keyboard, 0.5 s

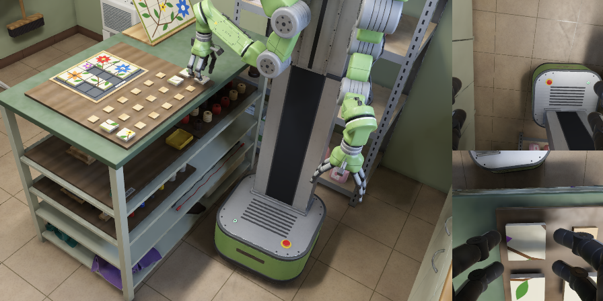R -15 975 1571, 0 100 0, -54 0 -84, 51, tips 18 -34 146, 18 34 147, -18 34 146, -18 -34 146. L 426 984 995, 0 100 0, -89 0 46, 126, tips 18 74 147, 18 -74 147, -18 -74 147, -18 74 147. Base. Camera 1034, 5 66 75, 100 -8 0

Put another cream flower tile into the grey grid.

R> d2 f16 w1
